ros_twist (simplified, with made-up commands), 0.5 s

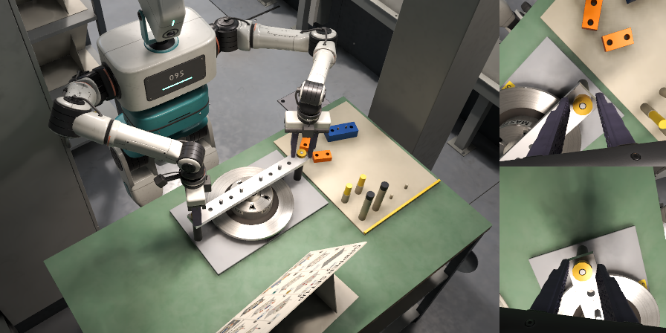R 491 -145 146, 0 0 -100, -92 40 0, 42. L 474 245 146, 0 0 -100, 55 84 0, 42. Base. Camera 1218 -507 1414, -49 37 -79, 56 83 3

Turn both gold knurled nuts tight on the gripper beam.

right_twist: {linear: {x: 0.000, y: 0.001, z: 0.000}, angular: {x: 0.00, y: 0.00, z: 1.69}}
right_gripper: {position: 0.042}
left_twist: {linear: {x: 0.000, y: 0.000, z: 0.001}, angular: {x: 0.00, y: 0.00, z: 1.69}}
left_gripper: {position: 0.042}
cmd_vel: {linear: {x: 0.000, y: 0.000}, angular: {z: 0.000}}
